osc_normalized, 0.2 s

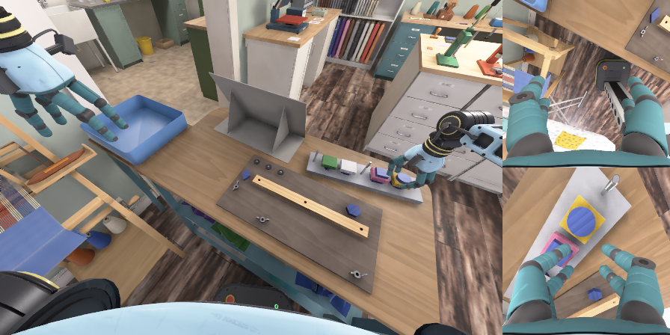R 520 -462 94, 1 -1 -100, -90 -43 0, 42, tips 18 -29 131, 19 29 131, -19 28 131, -19 -28 131. L 362 359 363, 0 0 -100, 0 -100 0, 112, tips 19 66 131, 19 -66 131, -19 -66 131, -19 66 131. Base. Camera 128 8 577, 62 7 -78, 11 -99 0

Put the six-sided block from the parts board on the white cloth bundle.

[-0.135, 0.203, -0.048, -0.003, -0.005, 0.296, 0.26, 0.000, -0.018, 0.006, 0.000, 0.024, 0.008, 0.000, 0.036, 0.013, 0.000, -0.036, 0.013, 0.000, 0.000, 0.000, 0.000, 0.000, 0.000, -1.00, 0.000, 0.000, 0.000, 0.000, 0.000, 0.000, 0.000, 0.000, 0.000, 0.000, 0.000, 0.000, 0.000, 0.000, 0.000]
